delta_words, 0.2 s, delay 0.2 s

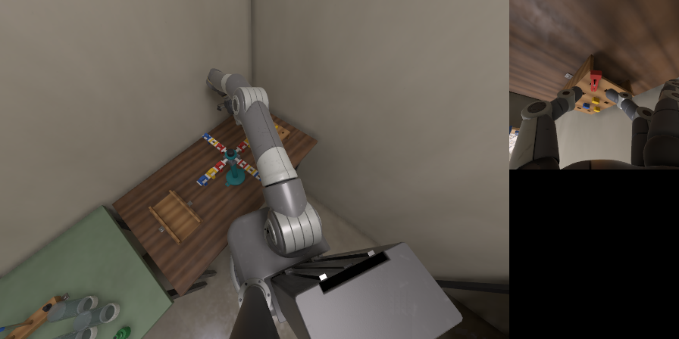R -58 740 777, 46 89 -6, 12 0 99, 42, tips 0 -33 176, 30 121 160, 0 32 178, -30 125 157. Base. Camera 868, 0 86 50, 100 0 0

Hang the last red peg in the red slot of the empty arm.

R left 1 down 13 away 2 cw 3 tipright 1 close 1t500500500i500503497m500499500r500500500 B500500500
